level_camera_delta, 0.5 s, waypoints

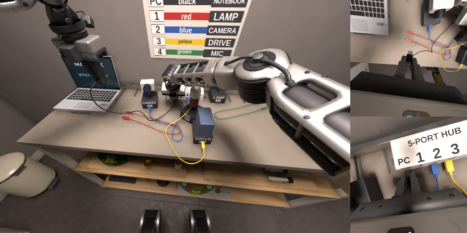R -1 391 525, 6 87 48, 99 -1 -10, 11. L -247 190 359, 3 99 11, 97 0 -24, 15. Base. Head 0 46. Camera 422, 0 72 70, 100 0 0

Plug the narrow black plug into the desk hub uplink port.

R501499502502500500489 L500501501500500500485 B500500500 E499500
